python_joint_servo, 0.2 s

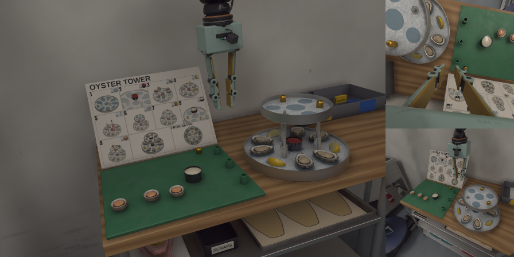R joints -35 50 84 -1 46 124, 771 514 190, 2 0 -100, -100 -3 -2, 32. Torso joints 222. Base. Camera 400 -397 505, 25 89 -38, 95 -31 -9
arm.servo_j([-0.611, 0.864, 1.460, -0.015, 0.803, 2.166])
arm.gripper.move(0.032)
torso.move(0.222)
base.move(0.000, 0.000, 0.000)

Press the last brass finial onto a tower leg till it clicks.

arm.servo_j([-0.654, 0.870, 1.553, -0.003, 0.719, 2.201])
